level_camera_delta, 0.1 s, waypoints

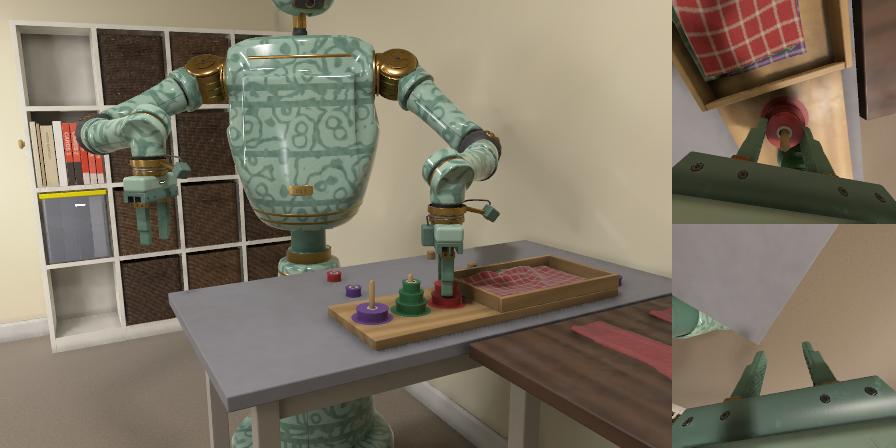R -361 229 1067, -1 100 0, -29 0 -96, 50. L 198 319 998, 0 100 0, -8 0 -100, 45. Base. Camera 1155, 0 20 98, 100 2 0

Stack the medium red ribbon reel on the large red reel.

R501500499500501500500 L500506500500500500494 B500500500
